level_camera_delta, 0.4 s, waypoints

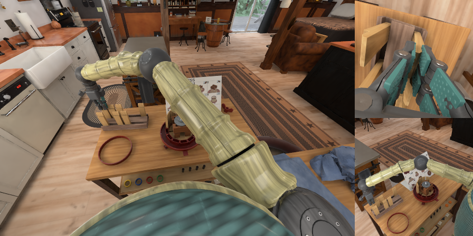R -498 554 635, -1 100 0, -8 0 100, 8. Base. Camera 704, 0 72 69, 100 0 0

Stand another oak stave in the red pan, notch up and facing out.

R500487500500501500493 B500500500
